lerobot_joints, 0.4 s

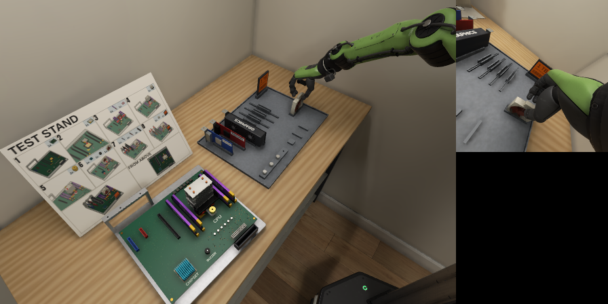R joints -55 68 36 20 116, 58 -799 87, -1 -1 -100, 52 -85 1, 22, tips 15 28 124, 24 65 125, 6 66 125, -10 40 66. Torso joints 824. Base. Camera 583 -139 730, -21 -59 -78, -94 34 0
{"j1.pos": -54.5, "j2.pos": 68.3, "j3.pos": 35.5, "j4.pos": 20.3, "j5.pos": 116.4, "grip.pos": 23, "thumb_x.pos": 15.1, "thumb_y.pos": 28.4, "thumb_z.pos": 124.4, "index_x.pos": 23.7, "index_y.pos": 65.4, "index_z.pos": 125.4, "middle_x.pos": 6.1, "middle_y.pos": 66.0, "middle_z.pos": 125.2, "ring_x.pos": -9.9, "ring_y.pos": 40.0, "ring_z.pos": 66.3, "t1.pos": 823.6, "forward.pos": 0.0, "left.pos": 0.0, "turn_left.pos": 0.0}

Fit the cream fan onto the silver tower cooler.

{"j1.pos": -54.6, "j2.pos": 68.2, "j3.pos": 35.6, "j4.pos": 20.1, "j5.pos": 116.5, "grip.pos": 7, "thumb_x.pos": 15.2, "thumb_y.pos": 36.8, "thumb_z.pos": 124.4, "index_x.pos": 23.7, "index_y.pos": 55.8, "index_z.pos": 125.6, "middle_x.pos": 6.1, "middle_y.pos": 57.3, "middle_z.pos": 125.3, "ring_x.pos": -10.7, "ring_y.pos": 40.0, "ring_z.pos": 65.9, "t1.pos": 823.7, "forward.pos": 0.2, "left.pos": 0.0, "turn_left.pos": 0.0}
